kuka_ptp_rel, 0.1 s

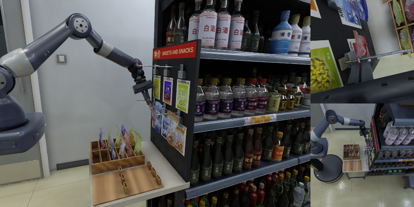R joints -18 58 55 -25 57 -57, 691 125 994, 31 -28 -91, -95 -1 -32, 2. Torso joints 583. Camera 370 -758 1203, 37 90 -22, 93 -37 3

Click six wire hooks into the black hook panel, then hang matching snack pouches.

PTP_REL {A1 0.01, A2 0.04, A3 -0.06, A4 0.01, A5 0.02, A6 -0.02}
GRIP(0.0)
